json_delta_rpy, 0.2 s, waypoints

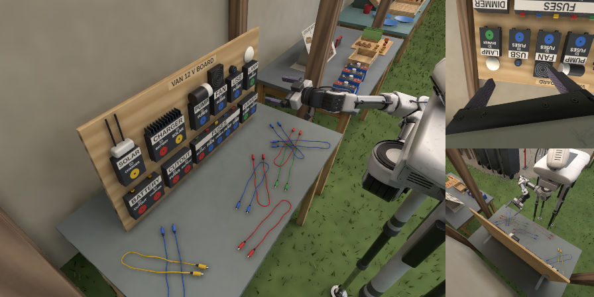R 696 -132 387, 98 -11 -18, 5 95 -30, 110. Base. Camera 300 730 946, 44 -58 -68, -80 -60 -1

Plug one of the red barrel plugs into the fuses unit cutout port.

{"arm": {"position": {"x": -11.3, "y": -25.4, "z": -69.2}, "rotation": {"roll": -7.2, "pitch": 14.9, "yaw": -6.0}}}
